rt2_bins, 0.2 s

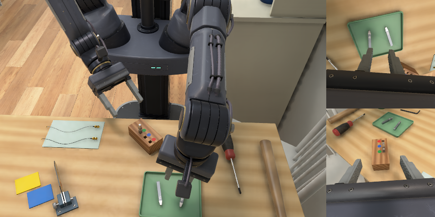R 440 11 90, 58 64 -50, 74 -67 0, 80. L 666 177 103, -11 -17 -98, -20 -96 19, 32. Camera 1001 182 667, -69 -8 -71, -12 99 0

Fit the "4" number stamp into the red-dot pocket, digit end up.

0 129 129 127 128 128 128 70 134 120 112 154 127 131 181
